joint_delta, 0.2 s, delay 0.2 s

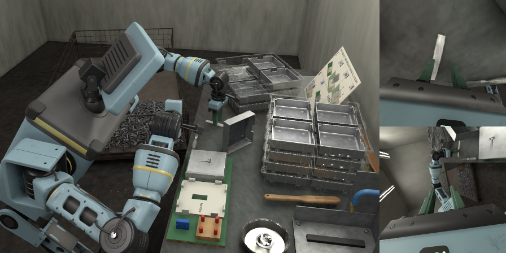R joints 118 31 -52 116 -72 53 -97, 423 43 351, -4 95 -32, 2 -32 -95, 36. L joints -27 106 52 92 -83 78 -5, 499 517 33, 1 0 -100, -34 -94 0, 40. Torso joints 274. Base. Camera 662 -1001 989, -16 82 -54, 98 19 0

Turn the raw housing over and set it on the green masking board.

R498500499500499499499500 L529513524656492530725500 T501 B500500500
